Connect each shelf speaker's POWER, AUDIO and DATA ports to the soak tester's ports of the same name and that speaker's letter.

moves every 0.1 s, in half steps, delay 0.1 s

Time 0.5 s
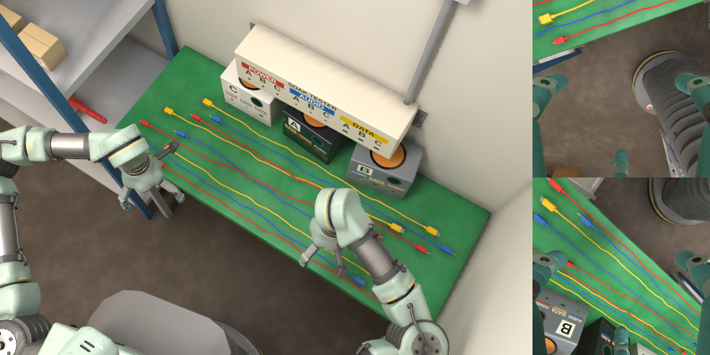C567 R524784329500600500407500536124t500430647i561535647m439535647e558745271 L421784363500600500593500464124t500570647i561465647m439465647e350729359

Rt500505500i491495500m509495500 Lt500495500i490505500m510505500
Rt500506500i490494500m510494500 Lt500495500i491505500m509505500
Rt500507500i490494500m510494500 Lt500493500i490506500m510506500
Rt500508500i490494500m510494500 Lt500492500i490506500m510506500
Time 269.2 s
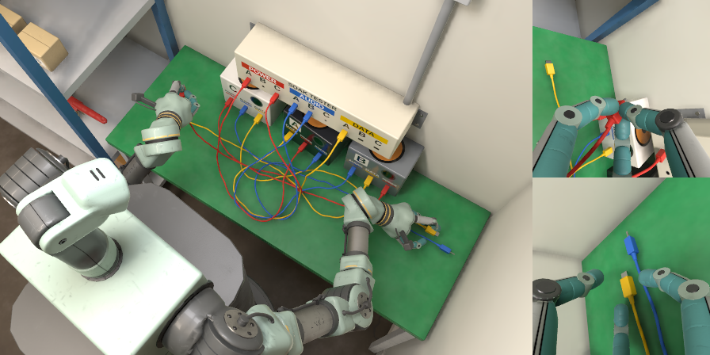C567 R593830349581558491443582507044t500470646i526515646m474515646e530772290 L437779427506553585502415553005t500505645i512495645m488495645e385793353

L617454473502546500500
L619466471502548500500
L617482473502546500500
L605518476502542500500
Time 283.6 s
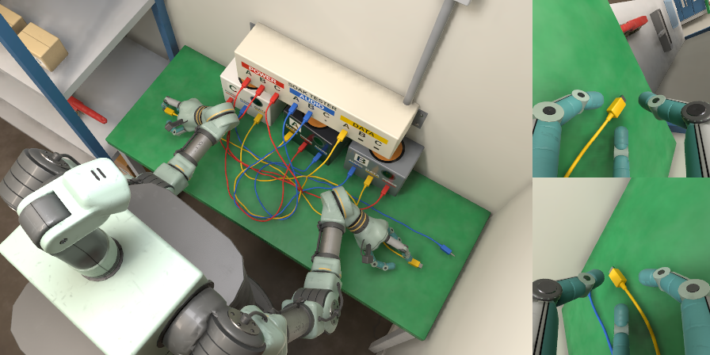C567 R574832332572556458452583528044t500470647i526515646m474515646e514782291 L417830441429557542451418529045t500530646i526485646m474485646e418787360

R528522501t500505500i496498500m504498500
R526524500t500505500i496498500m504497500
R518522498t500505500i496498500m504497500
R512520497t500505500i496498500m504497500
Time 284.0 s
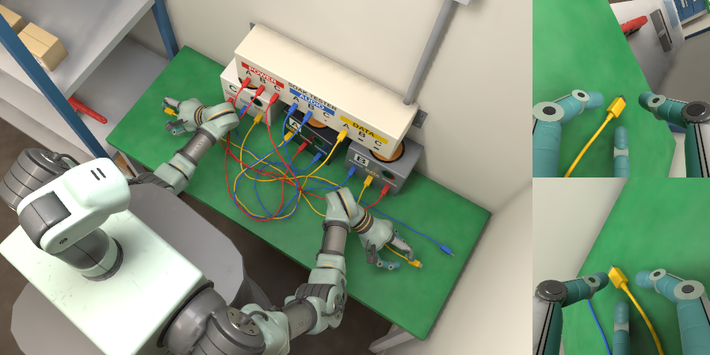C567 R578835333572555458452583528033t500476647i522513646m479513647e516780293 L417830441429557542451418529045t500530646i526485646m474485646e418787360

R507518495t500505500i496500500m504499500
R505518494t500505500i495501501m504501501
Rt500505500m503502501
R503514492t500505500i495503501m504502501
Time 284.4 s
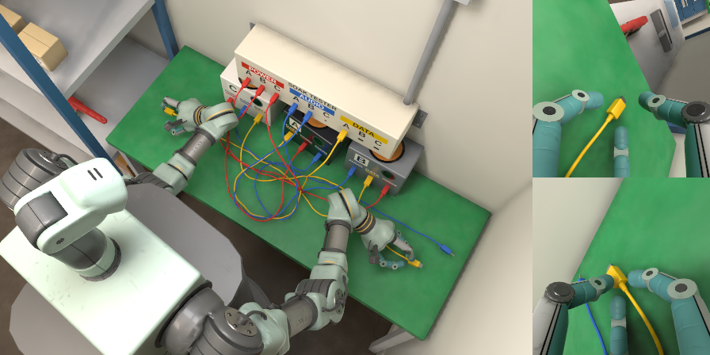C567 R579837333572555458452583528019t500484647i519504646m484504645e517779295 L417830441429557542451418529045t500530646i526485646m474485646e418787360

Rt500505500i493504501m504503502
Rt500505500i493504501m504503502
R503510490t500501500i493504501m505503501
Ri492504501m506503501
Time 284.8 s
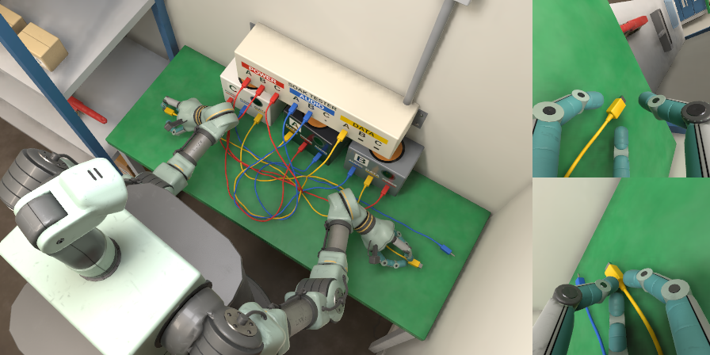C567 R579838333572555458452583528011t500489647i516501646m487501646e517779295 L417830442429557542451418529045t500530646i526485646m474485646e418787360

R503510492500502502500t500499499i492503500m506502500
R501508492i492503500m506502500
R501506492i495504500m506502500
R501500492t500503499i494503498m504503499
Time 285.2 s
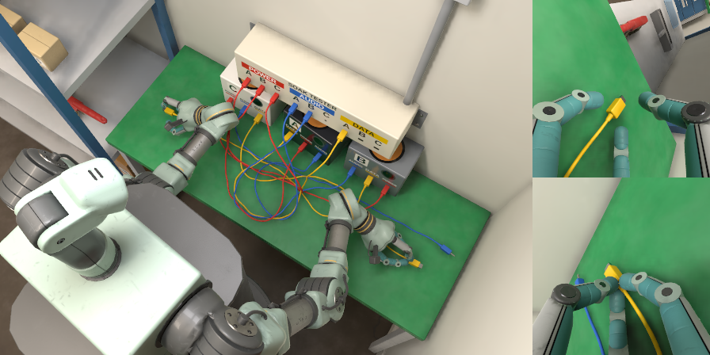C567 R579838333572555458452583528006t500487646i511500647m491500646e517779296 L417830442429557542451418529045t500530646i526485646m474485646e418787360

R501494492t500506498i490501496m508501496
R501486492
R501476494
R500464496
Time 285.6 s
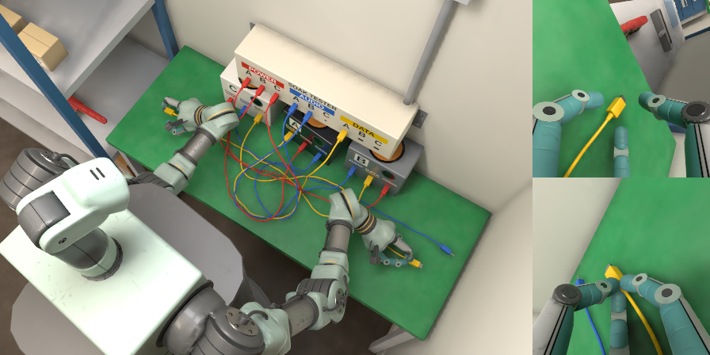C567 R580838333571556458452583528003t500490645i510502647m491502646e517779295 L417830442429557542451418529045t500530646i526485646m474485646e418787360

R498458498
R496458498
R496468498
hold
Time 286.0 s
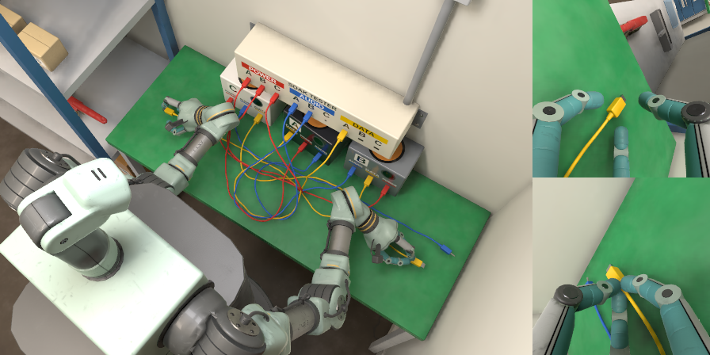C567 R580831332571556458452583528002t500491645i509502647m491502646e517780292 L417830441429557542451418529045t500530646i526485646m474485646e418787360

hold
hold
hold
R494482503500494498500
R489466509500486500500
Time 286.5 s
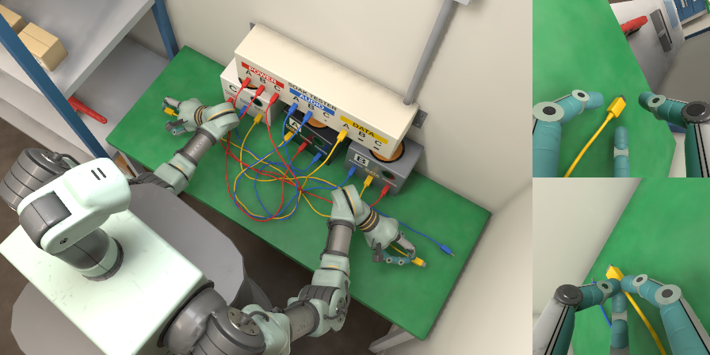C567 R580830332571556458452583528002t500491645i509502647m491502646e517780291 L417830441429557542451418529045t500530646i526485646m474485646e418787360

R482444516500476500500
R478430522500468500500
R471418529500462498500e516500457
R467414531500456498500
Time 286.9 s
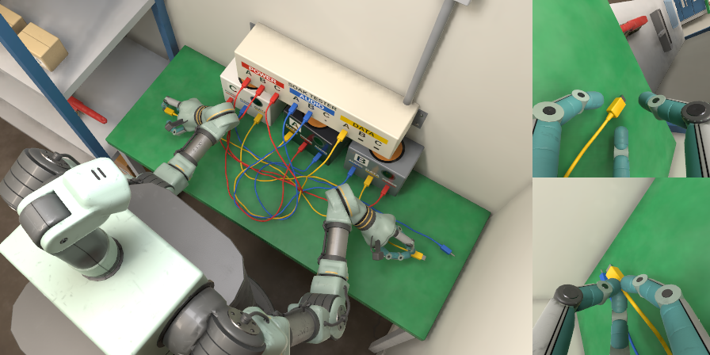C567 R577821336577556468448583521002t500491645i509502647m491502646e518782284 L417830441429557542451418529045t500530646i526485646m474485646e418787360

R465414535500454498500
R462420537500452500500
R462426537500452500500
R460430538500452500500
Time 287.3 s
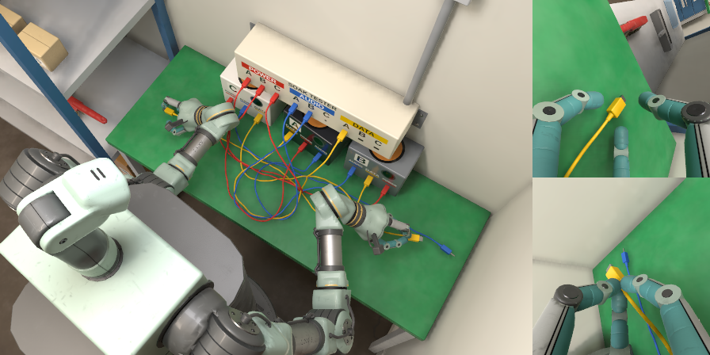C567 R572809341582556487445583509002t500491645i509502647m491502646e521781279 L417830441429557542451418529045t500530646i526485646m474485646e418787360

R460436538500452498500
R460442540500452498500
R458450540500452498500
R458454540500452500500
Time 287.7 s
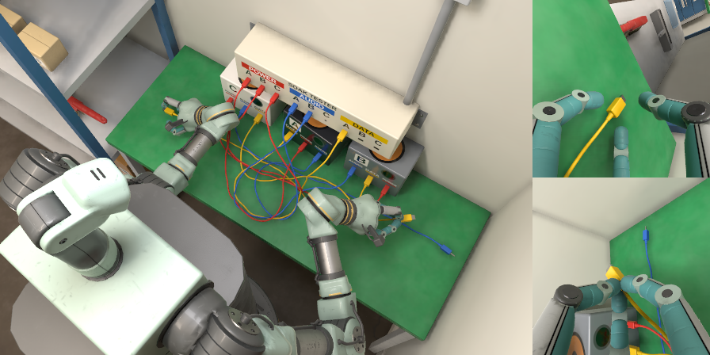C567 R566798349583555510445583494002t500491645i509502647m491502646e527778274 L417830441429557542451418529045t500530646i526485646m474485646e418787360

R458458540500452500500
R458460540500452500500
R458462540500452500500
R456464540500452500500
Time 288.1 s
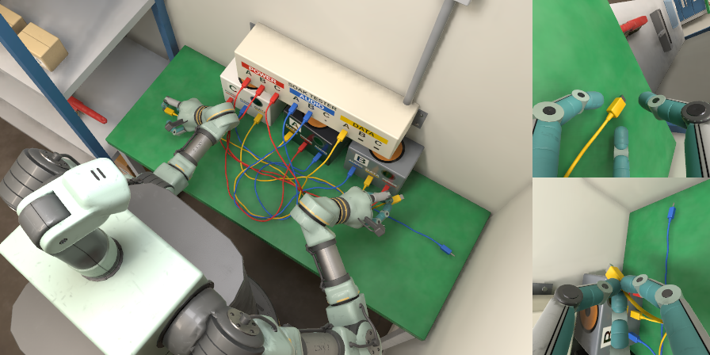C567 R558791357576555535450583477002t500491645i509502647m491502646e535771271 L417830441429557542451418529045t500530646i526485646m474485646e418787360

R458466540500452500500
R458468540500452500500
R458474538500452500500e549448493
R458478538502452500500
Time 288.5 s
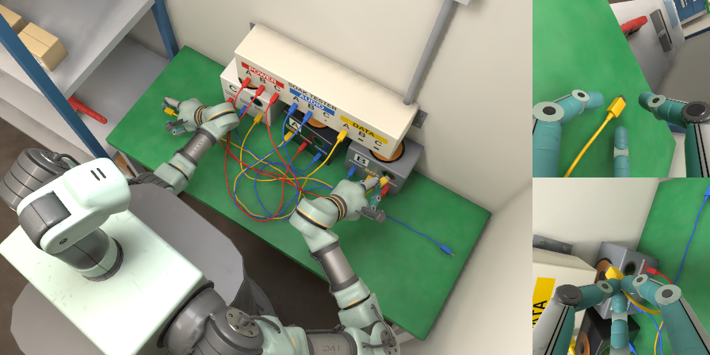C567 R551786365563555555458583464002t500491645i509502647m491502646e543764270 L417830441429557542451418529045t500530646i526485646m474485646e418787360

R468490537502456500500m508498496
R478498540500462500500
R494504542500472500500
R506504539
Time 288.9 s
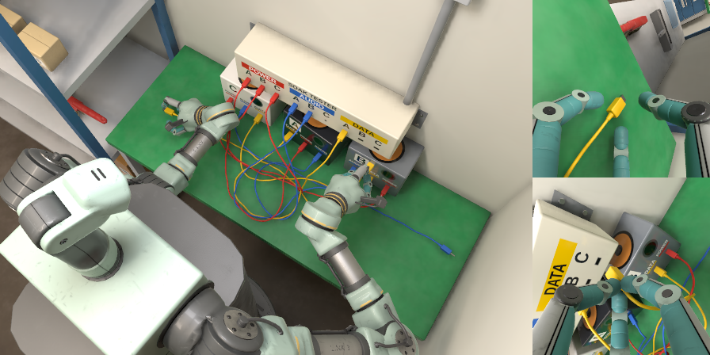C567 R546784372548555568469584455002t500491645i509502647m491503646e548757269 L417830441429557542451418529045t500530646i526485646m474485646e418787360

R507502527
hold
R500498504500498500500
hold
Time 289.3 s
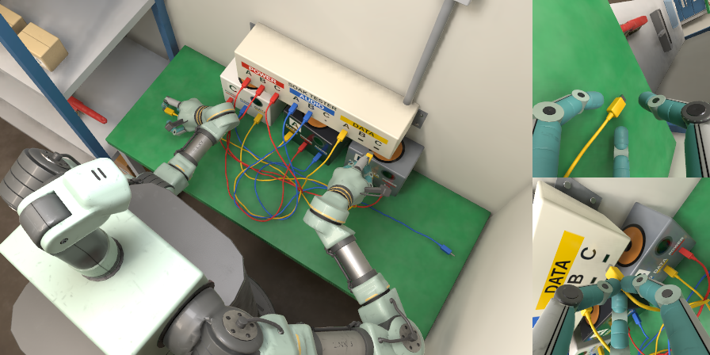C567 R547785377545555571471584454002t500491645i509502647m491503646e549756271 L417830441429557542451418529045t500530646i526485646m474485646e418787360

hold
hold
R506496503498500504500
R513496507497500508500
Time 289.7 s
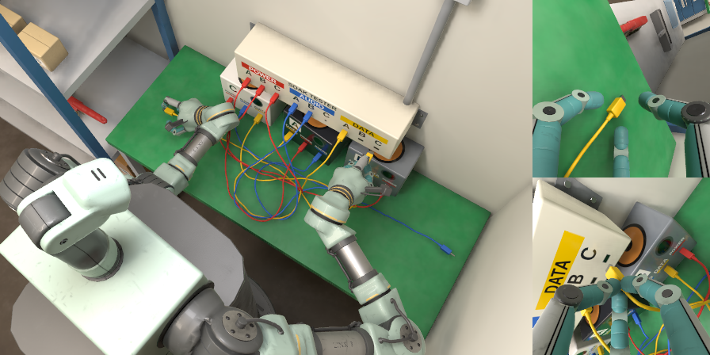C567 R547785377544555571471584453002t500491645i509502647m491503646e549756271 L417830441429557542451418529045t500530646i526485646m474485646e418787360

R515494509497500508500
R511496509
R505496509
R501496506
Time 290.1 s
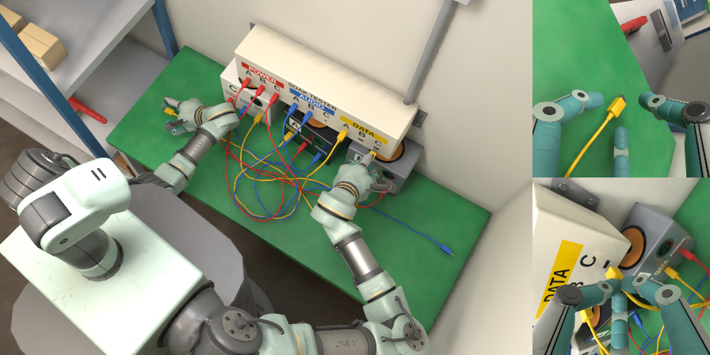C567 R550785378542558570468582452002t500491645i509502647m492503646e551754272 L417830441429557542451418529045t500530646i526485646m474485646e418787360

R501496508
R503496506
hold
R502496504500500500500
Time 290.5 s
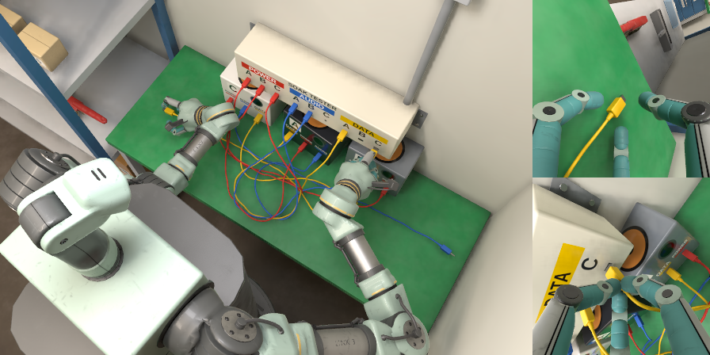C567 R550785379542558570468582452002t500491645i509503647m491503646e551754273 L417830441429557542451418529045t500530646i526485646m474485646e418787360

Rt500502499
hold
R500496502
hold
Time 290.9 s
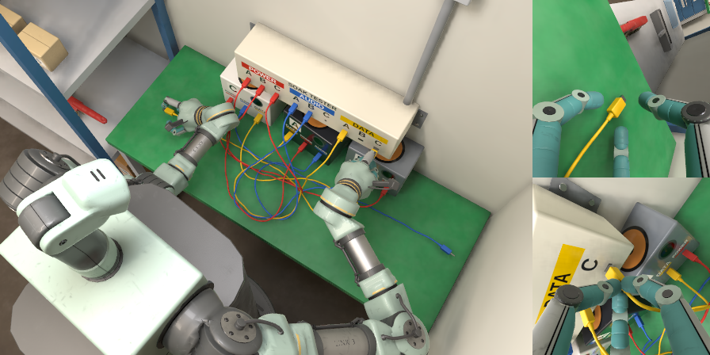C567 R550785380542558570467581452002t500492645i509503647m491503647e551753273 L417830441429557542451418529045t500530646i526485646m474485646e418787360

R502496504500500500500
R505494511498500502500
R509494515498502502500
R510492517498502502500
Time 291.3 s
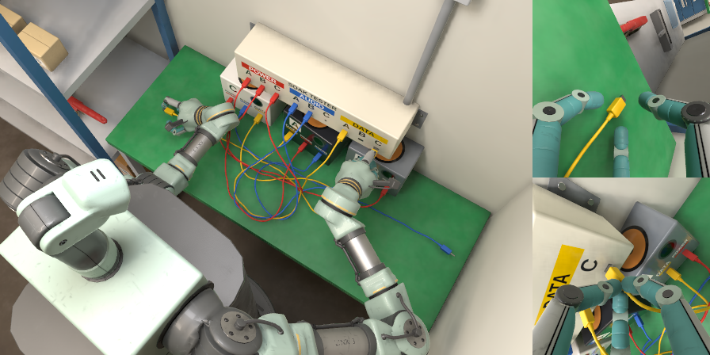C567 R551785380541559569467581451002t500492645i509504647m491504647e551753273 L417830441429557542451418529045t500530646i526485646m474485646e418787360

R510492519500502502500
R510490519
R498498502500500500500i491494495m509494495
Rm509493495
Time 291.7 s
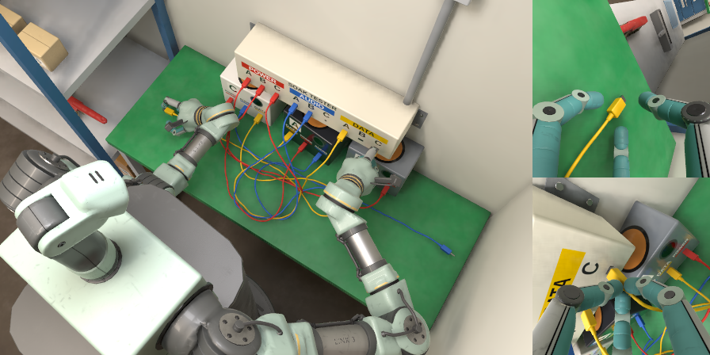C567 R551785381540561568465579450004t500493644i509507647m491507647e551752275 L417830441429557542451418529045t500530646i526485646m474485646e418787360

hold
R500498502
hold
hold
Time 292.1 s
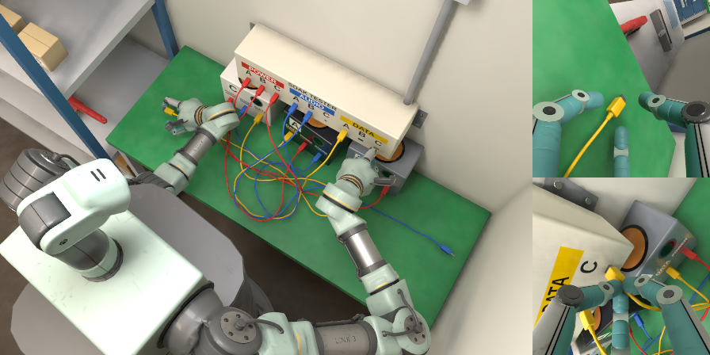C567 R551786381540561568465579450002t500493644i509505647m491504647e551752275 L417830441429557542451418529045t500530646i526485646m474485646e418787360

R503494506498500502500
R509490513493498507500
R512486517491496511500
R514484519491496511500
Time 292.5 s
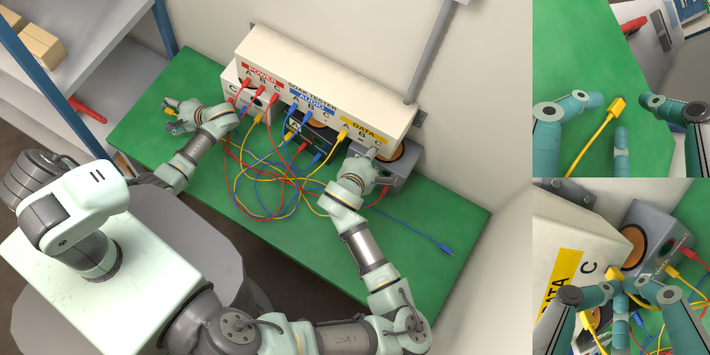C567 R551785381537565566463576447003t500493644i509506647m491506647e552750276 L417830441429557542451418529045t500530646i526485646m474485646e418787360

R514484519493498507500
R514486521498498504500
R498500502502500498500
hold
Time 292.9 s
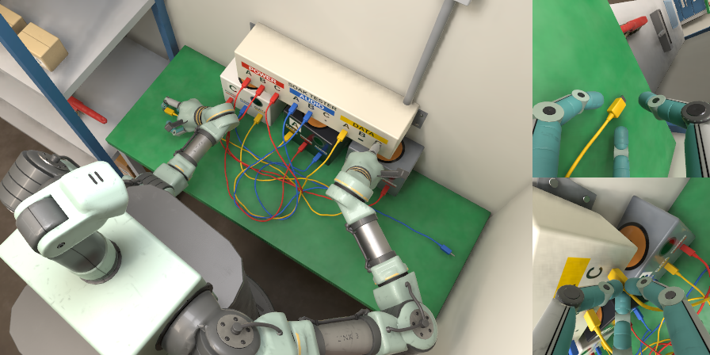C567 R552784382534568565461573444004t500493644i509508647m491507647e554747278 L417830441429557542451418529045t500530646i526485646m474485646e419787360

hold
hold
hold
R496498498i492497496m508497496 L506514501t500496500i496502500m504502500
